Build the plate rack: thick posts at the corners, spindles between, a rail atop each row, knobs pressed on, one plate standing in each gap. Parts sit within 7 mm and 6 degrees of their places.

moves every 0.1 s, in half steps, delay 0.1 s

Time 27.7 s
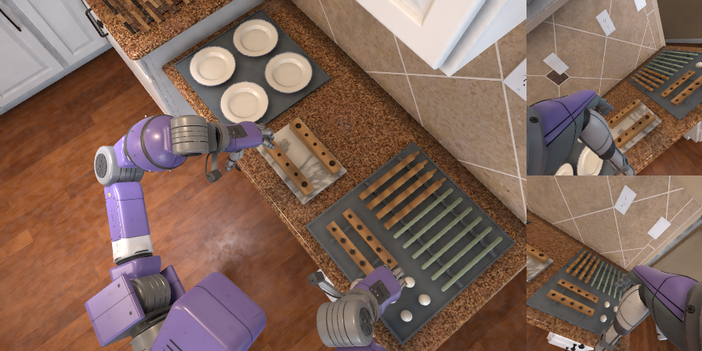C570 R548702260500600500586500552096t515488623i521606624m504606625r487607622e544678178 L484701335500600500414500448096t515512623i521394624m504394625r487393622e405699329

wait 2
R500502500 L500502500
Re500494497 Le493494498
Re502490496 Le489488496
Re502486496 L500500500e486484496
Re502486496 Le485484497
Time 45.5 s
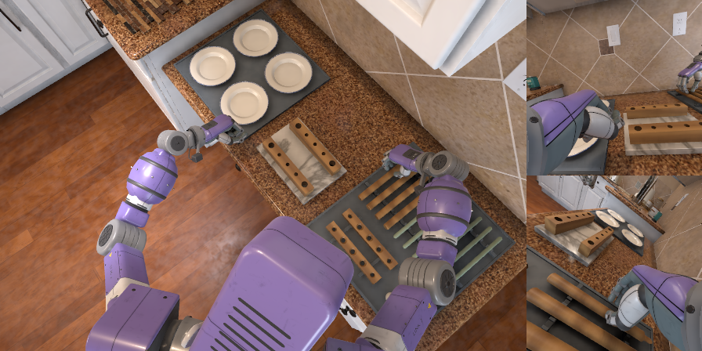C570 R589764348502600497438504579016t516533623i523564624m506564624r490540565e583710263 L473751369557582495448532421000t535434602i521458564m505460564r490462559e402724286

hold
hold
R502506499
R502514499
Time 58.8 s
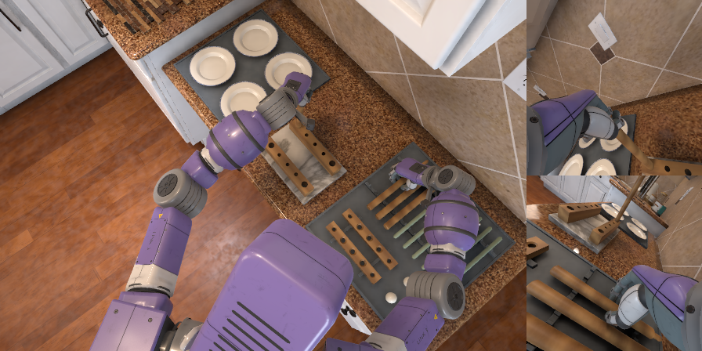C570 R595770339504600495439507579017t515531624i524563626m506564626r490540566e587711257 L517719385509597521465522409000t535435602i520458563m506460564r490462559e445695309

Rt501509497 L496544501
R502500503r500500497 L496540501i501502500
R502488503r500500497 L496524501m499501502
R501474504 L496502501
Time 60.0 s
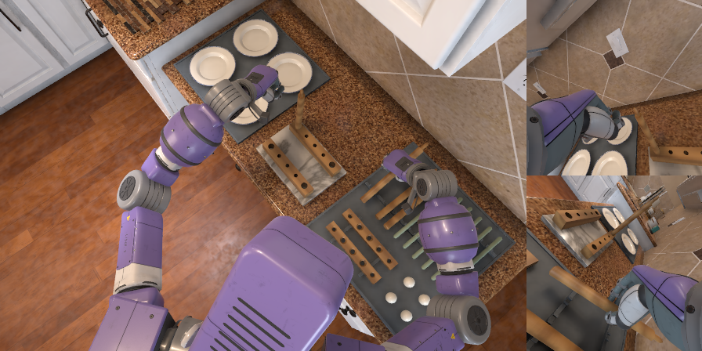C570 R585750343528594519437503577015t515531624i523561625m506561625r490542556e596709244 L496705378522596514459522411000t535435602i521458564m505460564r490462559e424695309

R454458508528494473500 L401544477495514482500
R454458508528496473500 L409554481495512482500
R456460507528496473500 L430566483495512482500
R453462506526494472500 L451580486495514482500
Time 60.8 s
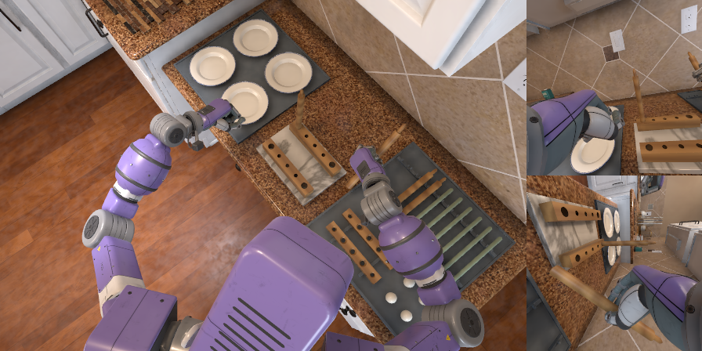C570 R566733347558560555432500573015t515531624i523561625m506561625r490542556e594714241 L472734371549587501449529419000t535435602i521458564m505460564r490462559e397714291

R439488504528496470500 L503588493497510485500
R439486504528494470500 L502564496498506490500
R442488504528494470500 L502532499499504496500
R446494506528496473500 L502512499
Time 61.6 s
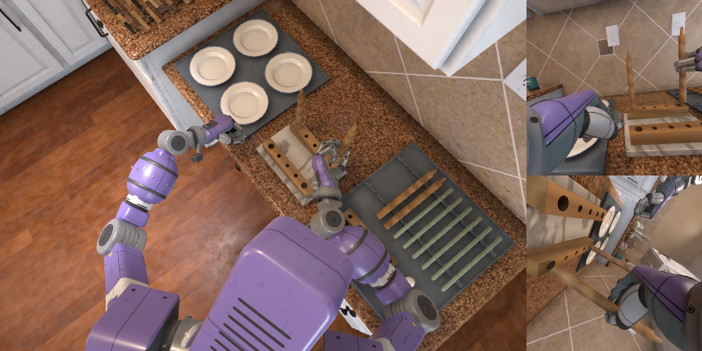C570 R544729351568508573427500568015t515531624i523561625m506561625r490542556e579731245 L473751369557582495447532422000t535435602i521458564m505460564r490462559e402723286

R491510509509498491500
hold
R500500500
Rt499510497i500495499m499496498r500501500
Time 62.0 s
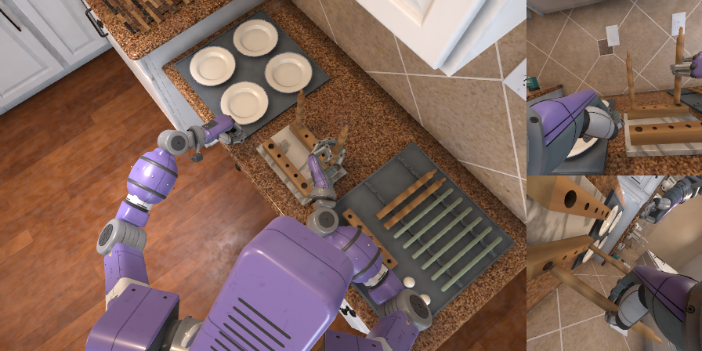C570 R542731353567500574426500567015t515531624i523561625m506561625r490542556e576734245 L473751369557582495447532422000t535435602i521458564m505460564r490462559e402723286

R500502500499500498500
R499504498
R498506494499500496500
R498508494
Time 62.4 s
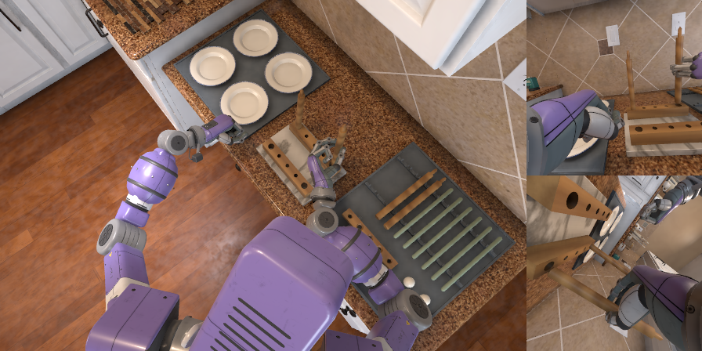C570 R542731353567500574426501567015t514532624i524561626m506562625r490543556e576734245 L473751369557582495447532422000t535435602i521458564m505460564r490462559e402723286

R500508497
R500512500
R500514500
R500514500
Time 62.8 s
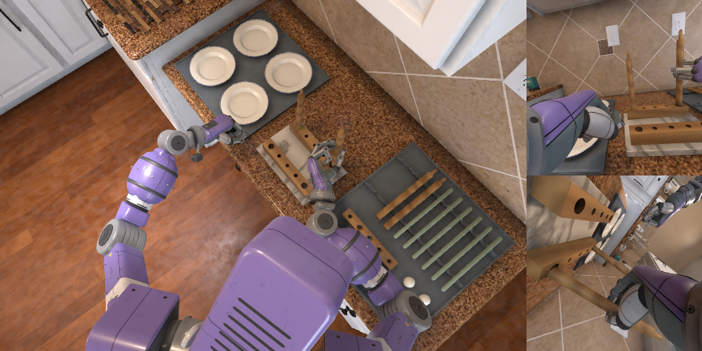C570 R542733352567499574426502567015t514532624i524561626m505562625r490543556e575734244 L473751369557582495447532422000t535435602i521458564m505460564r490462559e402723286

R500512500t503510497
hold
hold
hold
R500498500t505510497e505492504
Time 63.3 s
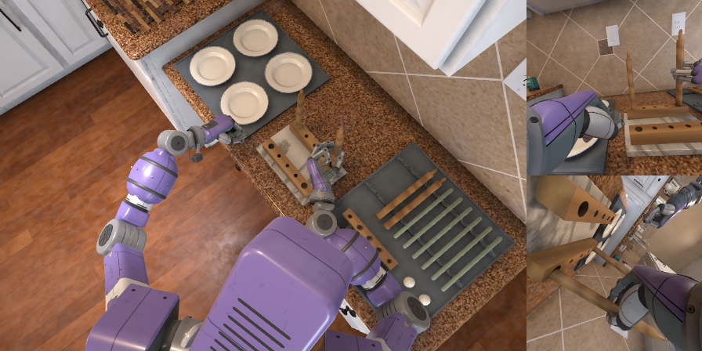C570 R541734352567498574426502567015t512532624i524561626m505562625r490543556e575735244 L473751369557582495447532422000t535435602i521458564m505460564r490462559e402723286

R500492500
R501486502
R500484500
hold
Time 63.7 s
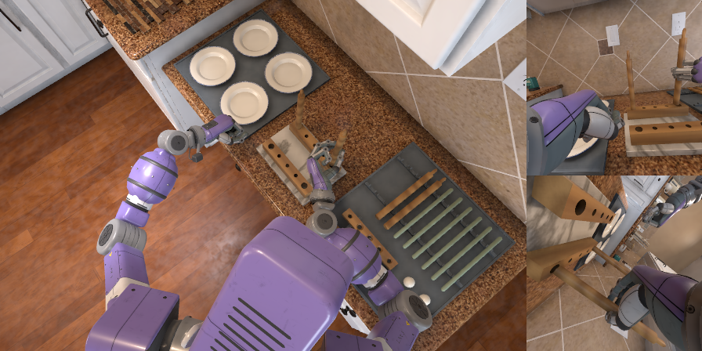C570 R541733352567499574426502567015t515532624i524562626m505562625r490543556e576734244 L473751369557582495447532422000t535435602i521458564m505460564r490462559e402723286

hold
hold
R502500499494500499500
R500502497490500500500
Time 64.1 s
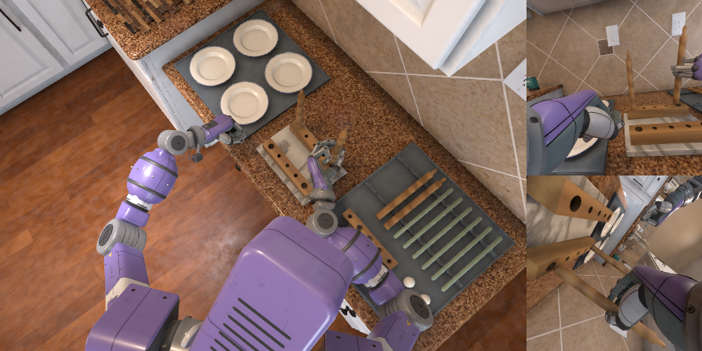C570 R541732352567499574426502567015t515532624i524562626m505562625r490543556e576733245 L473751369557582495447532422000t535435602i521458564m505460564r490462559e402723286

hold
R497502500496500501500
R500504500
R500506500
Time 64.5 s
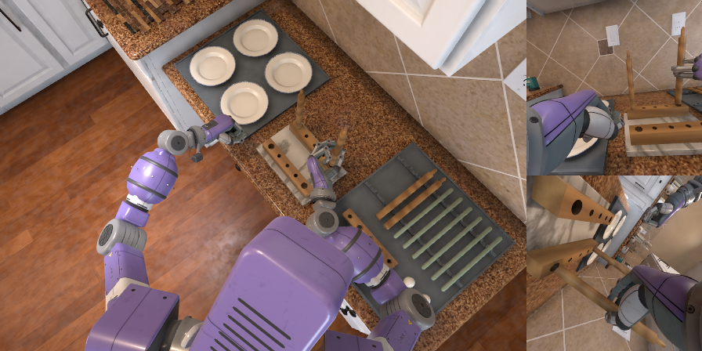C570 R542732352567503574426506567015t515532624i524562626m505562625r490543556e577732246 L473751369557582495447532422000t535435602i521458564m505460564r490462559e402723286

R500510500
R500514500
R500514500i499493497m500496499
R500510500
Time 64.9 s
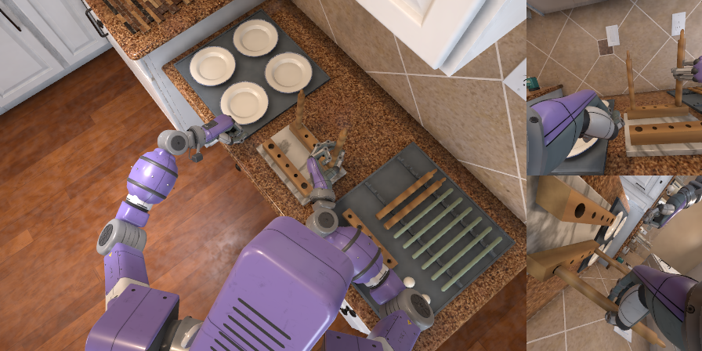C570 R542734352567503574426506567015t515532624i524562626m505562625r490543556e576733245 L473751369557582495447532422000t535435602i521458564m505460564r490462559e402723286

L500500500
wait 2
R500502500t501505499i499497500m500498500
R500500500t501500500i500500501m500499500
R500498500t500499500i500501500m500501500
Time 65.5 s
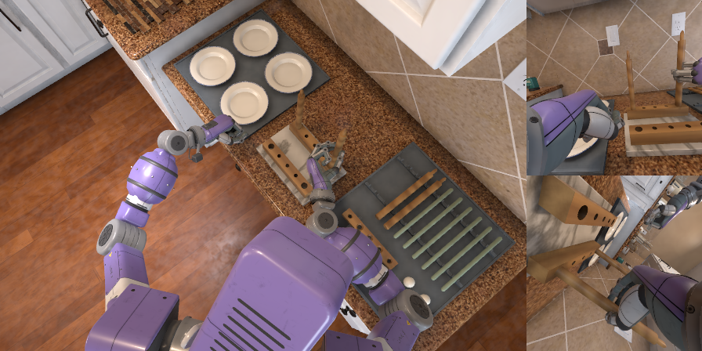C570 R541735352567503574426505567015t515531624i524562625m505561626r490543556e576733245 L473751369557582495447532422000t535435602i521458564m505460564r490462559e402723286

Rt500499500i500502499m500502499
Rt500498500i500502499m500503500
R499500498t500497500i500503500m500503500 L500496500
R487496485t500497500i500503500m500503500 L498482501501498502500
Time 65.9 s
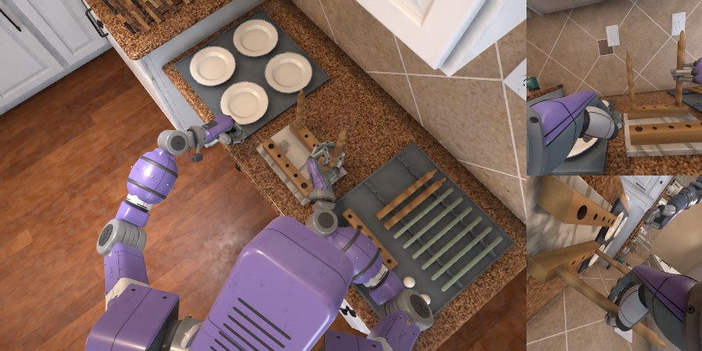C570 R541734352567503574426506567019t515529624i524564625m505563625r490543556e576733245 L473751369557582495447532422000t535435602i521458564m505460564r490462559e402723286

R474490470i500503500m500504500r500498504 L500464503501496504500e483478507
R466486455497500502500r500497506 L498438504503494508500
R473486451495502506500m501501500r500497507 L496420505502492510500
R505494465486504515500r500499506 L496412505502492510500
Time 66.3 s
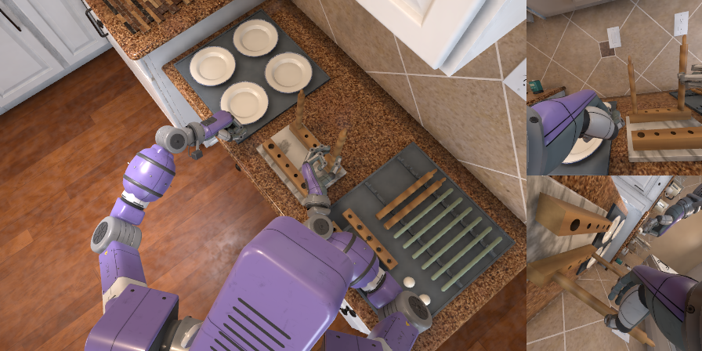C570 R537733346567504574426506567026t515527624i524567625m506568625r490541559e576734243 L473743370554584498448532421000t535435602i521458564m505460564r490462559e399719288

R544504486479506522500 L496412505501492512500
R565510498474506526500r500501503e547464494 L501412504502492513500
R572512501474506528500 L507416503504492512500
R571510504474506528500 L520430498502494510500
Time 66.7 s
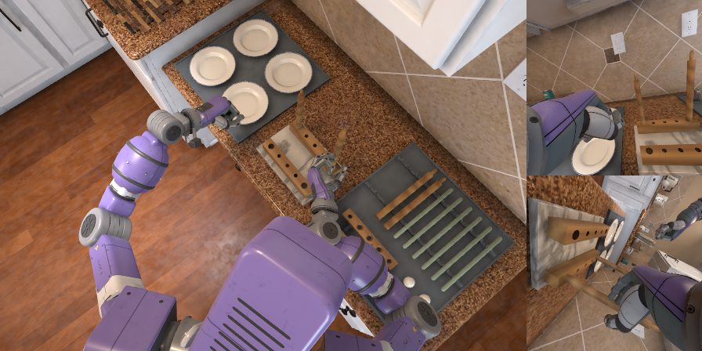C570 R543734342568523570427505569026t515526624i524568625m506568625r490540565e581731241 L472725371547588502450528418000t535435602i521458564m505460564r490462559e396710292

R573510503472508530500 L537442491502494510500
R571512504471508528500 L559458483502492513500
R571512504472506527500 L574468480504492512500
R573512503474506528500 L582474477502492510500
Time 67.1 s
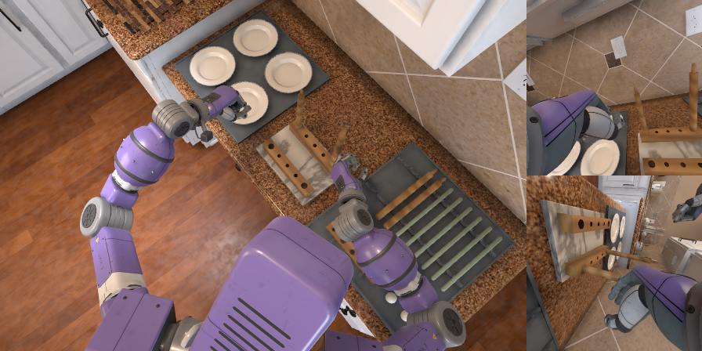C570 R558737342563550559430504571026t515526624i524568625m507568625r490541566e590722239 L479712370539592506453526416000t535435602i521458564m505460564r490462559e400705297

R573514500472506530500 L585476475502492510500
R568518496472506530500 L583476476504492512500e562478532
R566522490472508530500 L585476475504492512500e569472532
R565528484472508530500 L585476475502492513500
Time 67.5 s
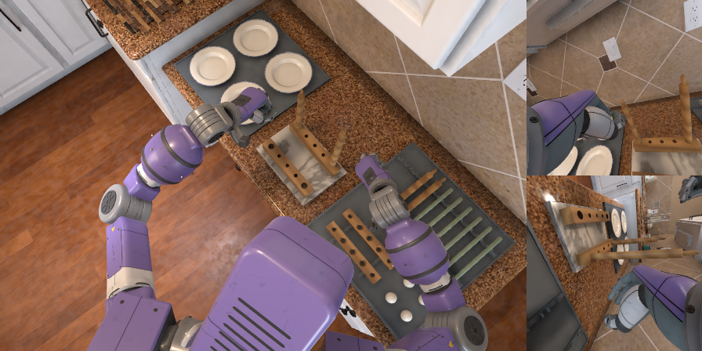C570 R573741341553572544432505574026t515526624i524568625m507568625r490541566e596714237 L496707365531595510456524414000t535435602i521458564m505460564r490462559e412702304

R559532480472506530500 L583478476501492512500
R560534477472506530500 L585482475502494510500
R559536476474506528500 L586488476504492512500
R559536476474508528500 L588494475504492512500
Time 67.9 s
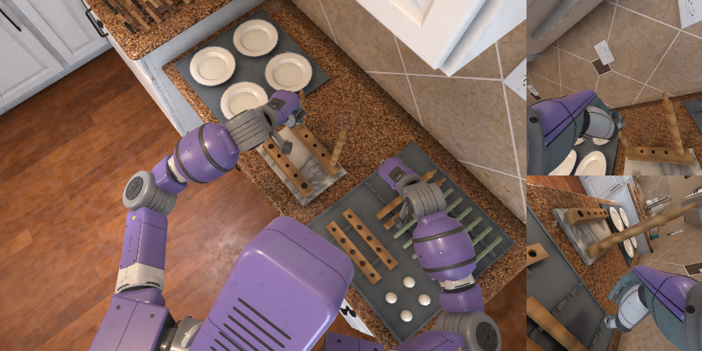C570 R585748337538589525435506576026t515526624i524568625m507568625r490541566e599709236 L513703360522597513459522411000t535435602i521458564m505460564r490462559e429696309

R558536481474508528500 L586500476504492512500
R550542492471506528500 L586504476504492512500
R542548500472506527500 L583504478502492510500e587470492
R529546506479506522500 L571504482501494509500
